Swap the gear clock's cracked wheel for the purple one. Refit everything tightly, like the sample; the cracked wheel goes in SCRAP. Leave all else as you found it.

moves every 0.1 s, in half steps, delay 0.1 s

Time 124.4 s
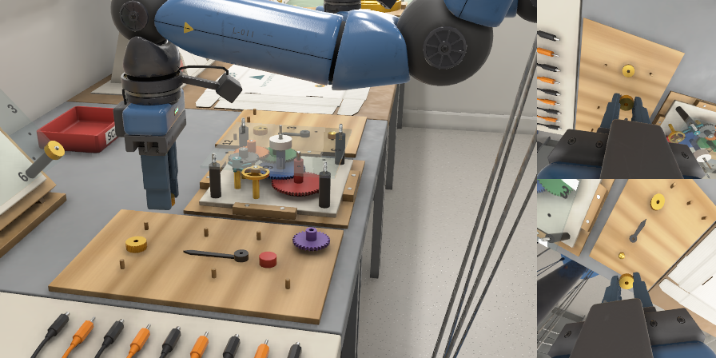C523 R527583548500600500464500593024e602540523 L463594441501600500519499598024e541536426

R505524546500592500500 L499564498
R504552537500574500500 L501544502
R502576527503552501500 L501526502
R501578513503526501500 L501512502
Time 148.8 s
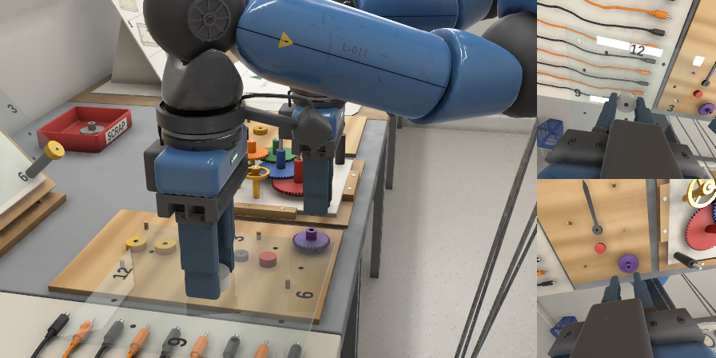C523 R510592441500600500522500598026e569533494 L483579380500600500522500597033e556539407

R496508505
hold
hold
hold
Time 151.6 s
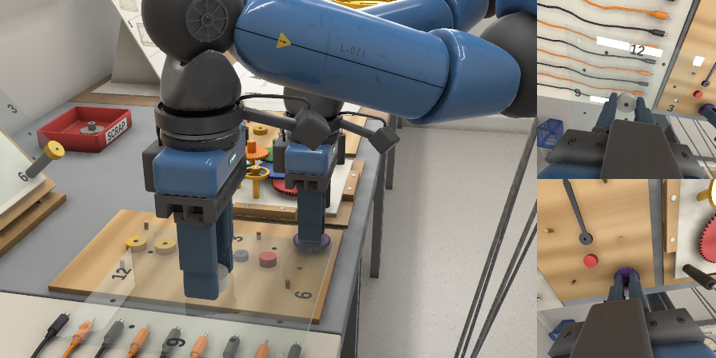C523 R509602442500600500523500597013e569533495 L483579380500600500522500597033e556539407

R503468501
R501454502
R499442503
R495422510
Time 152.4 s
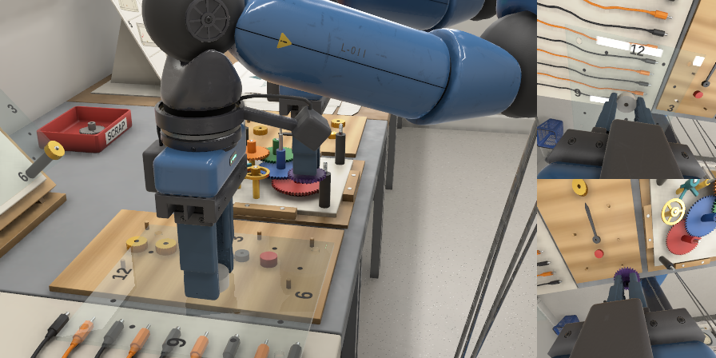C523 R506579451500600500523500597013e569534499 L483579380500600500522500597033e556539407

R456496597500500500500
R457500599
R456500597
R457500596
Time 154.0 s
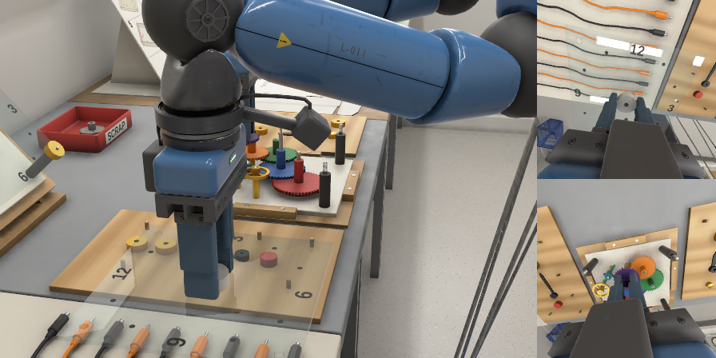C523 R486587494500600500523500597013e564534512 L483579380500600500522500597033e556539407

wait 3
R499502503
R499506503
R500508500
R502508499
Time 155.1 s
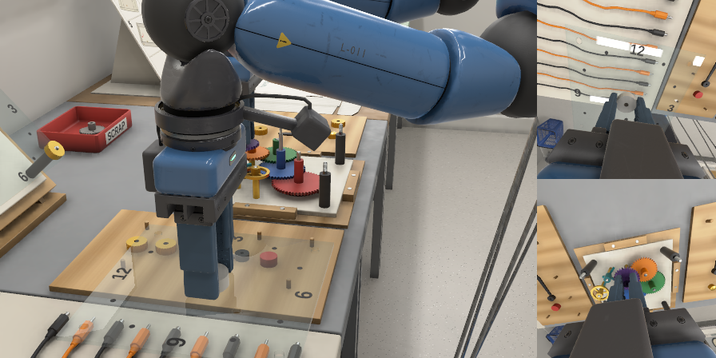C523 R486589494500600500523500597013e564534512 L483579380500600500522500597033e556539407

hold
hold
R500508500
R500518500
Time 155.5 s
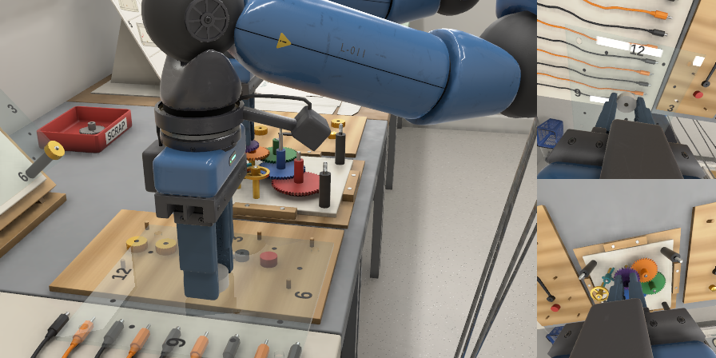C523 R486590494500600500523500597013e564534512 L483579380500600500522500597033e556539407

R500520500
R501520502
R503516501
R502510499
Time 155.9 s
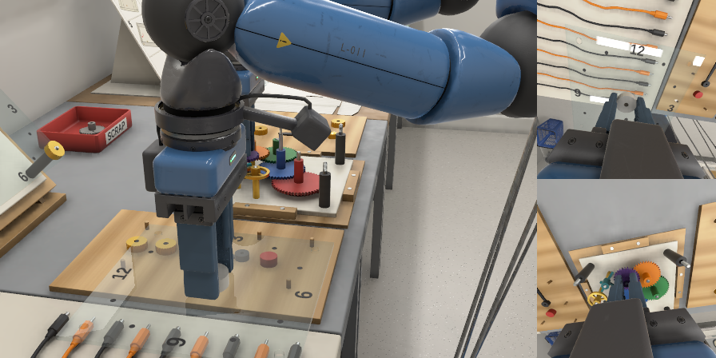C523 R486595494500600500523500597013e564534512 L483579380500600500522500597033e556539407

R500504500
hold
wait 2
R500500500
hold
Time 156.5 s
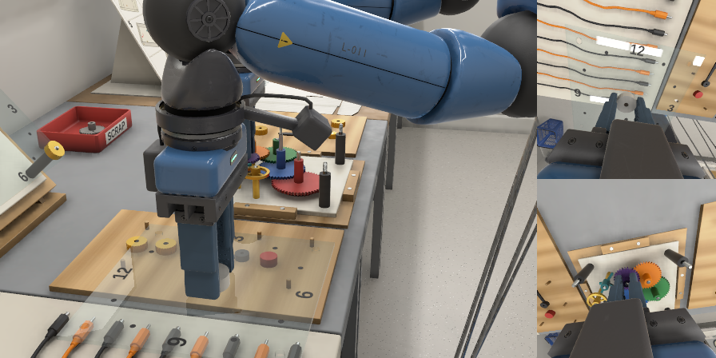C523 R486595494500600500523500597013e564534512 L483579380500600500522500597033e556539407

hold
hold
hold
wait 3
R500500500500500500513 L504498523
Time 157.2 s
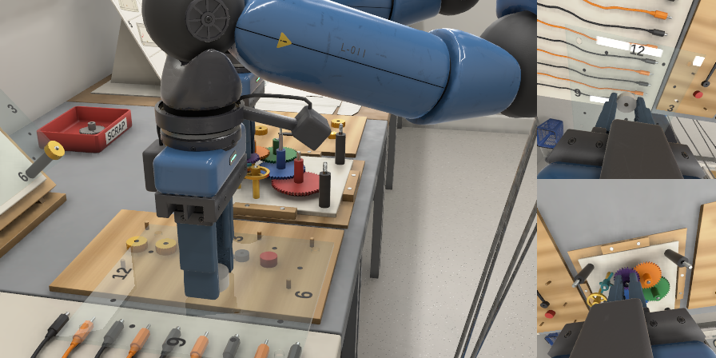C523 R486595494500600500523500597013e564534512 L483579380500600500522500597033e556539407

R500496500 L508498549
R503482501 L513498576
R502462503500500500529 L516498596
R504438514 L516498605
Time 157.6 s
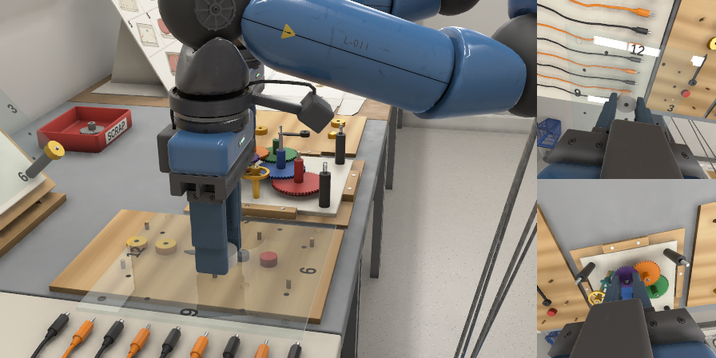C523 R486591494500600500523500597037e564534512 L485579395500600500522500597033e561540411

R503424528 L517498606
R505442555 L517498606
R507468582 L516500607
R509488597 L516500607
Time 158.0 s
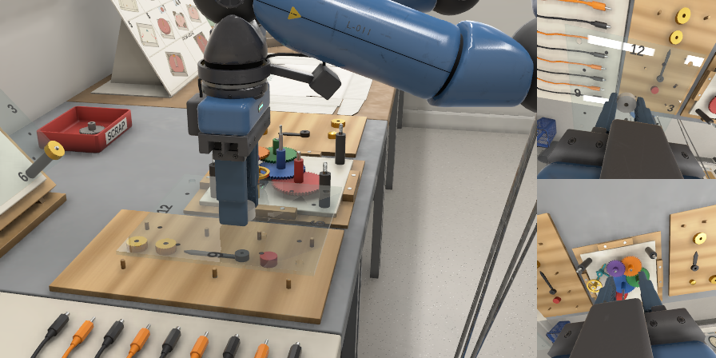C523 R487578506500600500523500597042e565535515 L489579418500600500522500597033e566540414

R510498602 L516500607
R511500600 L516498607
R510500599 L516498607
R510500599 L517498606
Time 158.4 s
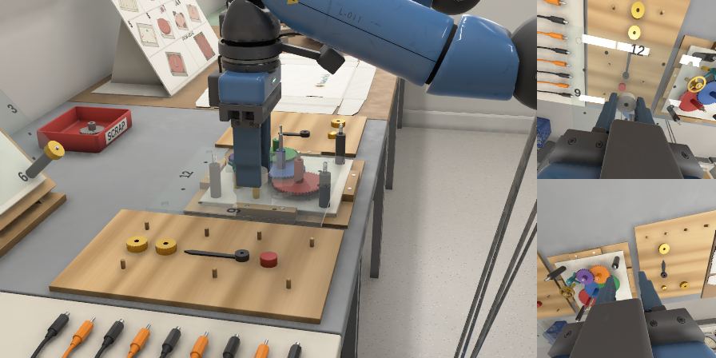C523 R489578528500600499523500597042e567535521 L492579442500600500522500597033e565540416

R509504597 L516498607
R507526585 L514498608
R506552569 L516498607
R505570539 L516498607
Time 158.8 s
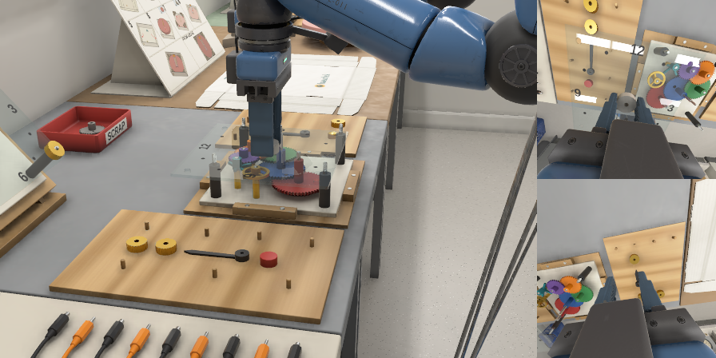C523 R491584546500600499523500597042e567535527 L496579465500600500522500597033e560539422

R502574515 L515498606
R501558502 L513498599
R501536497 L511498589
R501516497 L509498569
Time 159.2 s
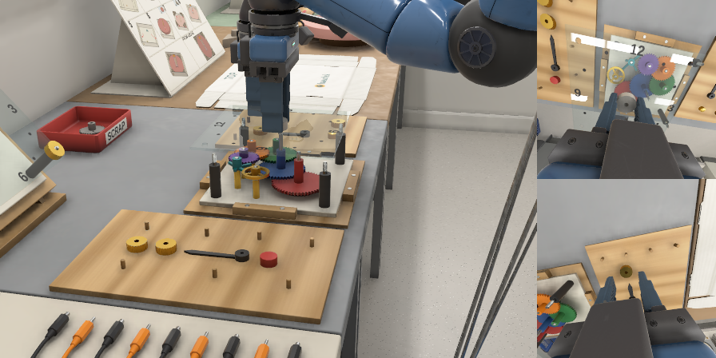C523 R491597548501600500523500597042e568535527 L499579486500600500522500597033e555537431

L506496545500500500500
R500500500 L503496521
hold
L500500500
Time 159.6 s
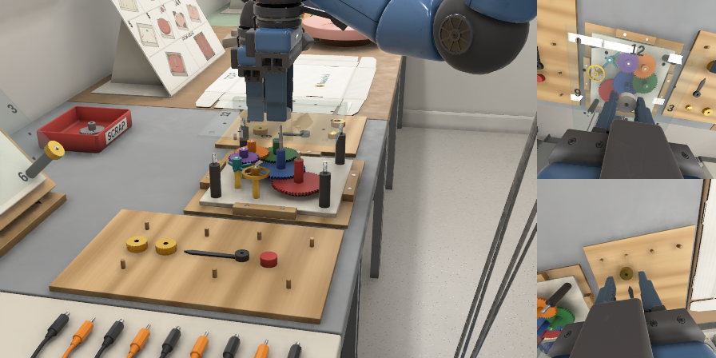C523 R491598548500600500523500597042e568535527 L500579493500600500522500597033e553536435

hold
L500498500
hold
hold
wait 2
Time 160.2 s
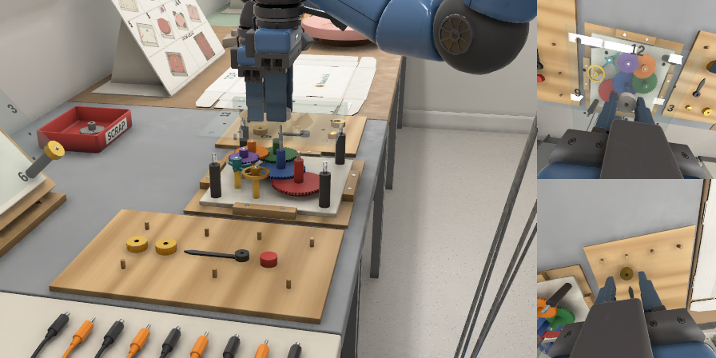C523 R491598548500600500523500597042e568535527 L500579493500600500522500597033e553536435

hold
hold
R499498498 L501498497
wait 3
L502500499
L503504501
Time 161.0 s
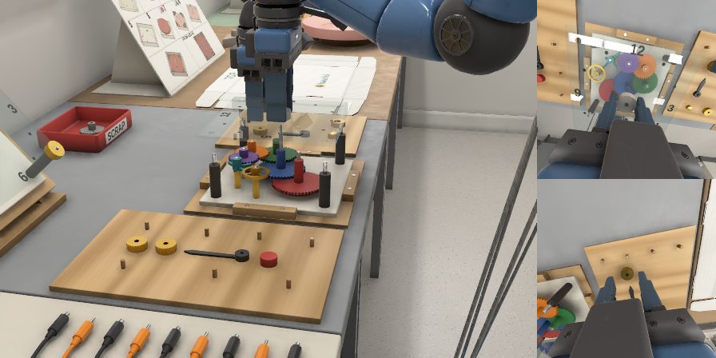C523 R491598548500600500523500597042e568535527 L500579492500600500522500597033e553536435

L503506501
L502508499
L502508499
L502510499
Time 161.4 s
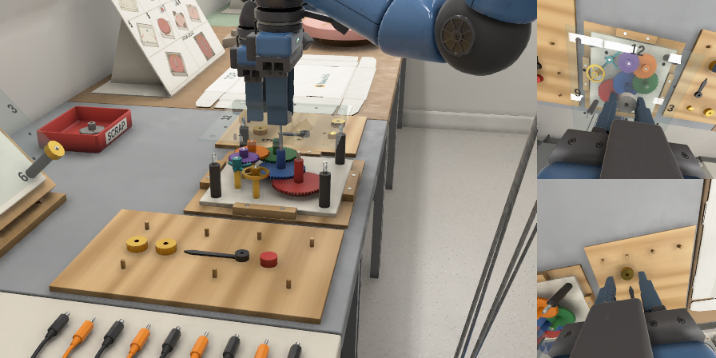C523 R491598548500600500523500597042e568535527 L500581492500600500522500597033e554536434

L500510500
L500508500
L500508500
L502510499
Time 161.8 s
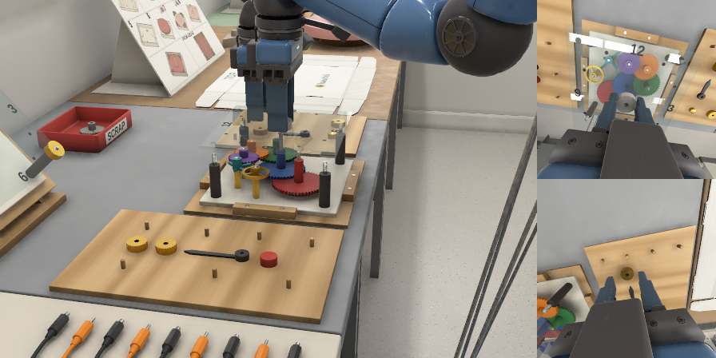C523 R491598548500600500523500597042e568535527 L500583492500600500522500597033e554536434

L502510499
L500510500
L500510500
L499510498
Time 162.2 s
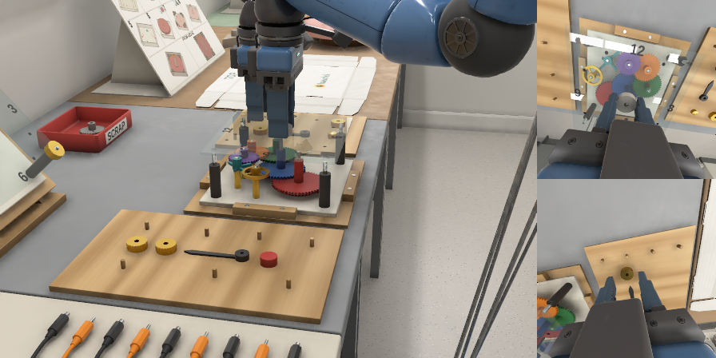C523 R491598548500600500523500597042e568535527 L500586492500600500522500597033e554536434

L500510500
L502510499
L502508499
L502508499
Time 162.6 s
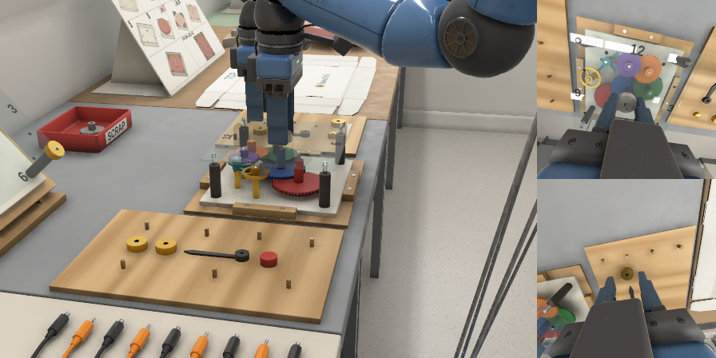C523 R491598548500600500523500597042e568535527 L500588492500600500522500597033e554536434

L499510498
L499510498
L502508499
L502506499
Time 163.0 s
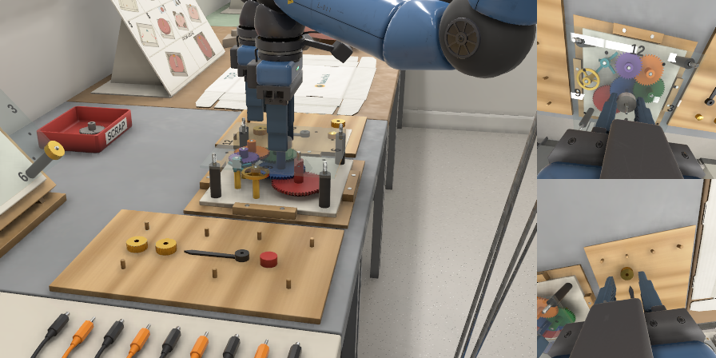C523 R491597548500600500523500597042e568535527 L500590492500600500522500597033e554536434

L500498500500500500500
hold
hold
hold
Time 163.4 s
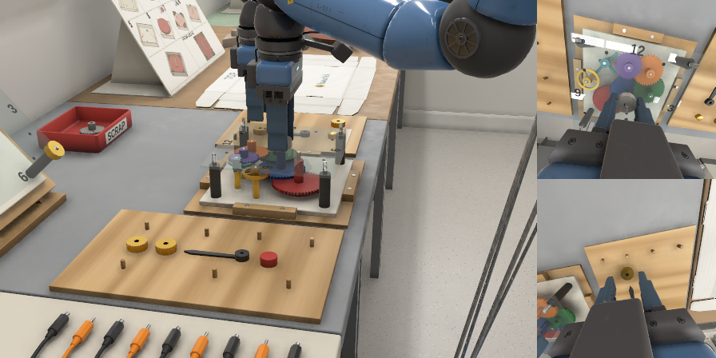C523 R491598548500600500523500597042e568535527 L500590492500600500522500597033e554536434

L502498499
hold
L502500499500500500517
hold
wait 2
